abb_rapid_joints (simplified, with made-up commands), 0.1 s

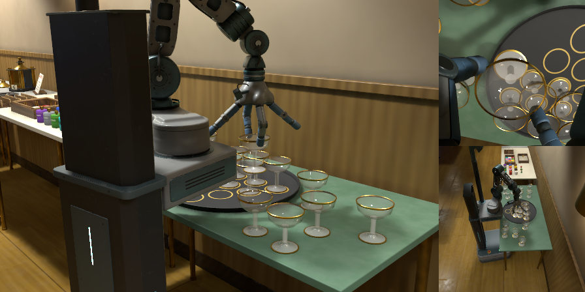R joints -63 105 1 136 1 44 -95, 328 -28 913, -1 -1 -100, 61 80 -1, 81, tips 0 -52 158, 130 0 132, 0 48 158, -130 0 132. Torso joints 583. Base. Camera -729 -753 1227, 75 61 -26, 62 -78 -2
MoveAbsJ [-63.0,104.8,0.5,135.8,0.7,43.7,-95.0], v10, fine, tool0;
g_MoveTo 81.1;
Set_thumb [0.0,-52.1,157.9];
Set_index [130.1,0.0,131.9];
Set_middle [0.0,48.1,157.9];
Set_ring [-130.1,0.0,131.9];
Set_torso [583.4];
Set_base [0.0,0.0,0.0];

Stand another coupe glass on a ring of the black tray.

MoveAbsJ [-68.6,100.0,-4.1,137.4,0.0,46.7,-93.1], v300, fine, tool0;
g_MoveTo 66.2;
Set_thumb [0.0,-48.0,156.6];
Set_index [130.4,0.0,131.7];
Set_middle [0.0,41.5,156.9];
Set_ring [-130.4,0.0,131.7];
Set_base [0.1,0.0,0.0];
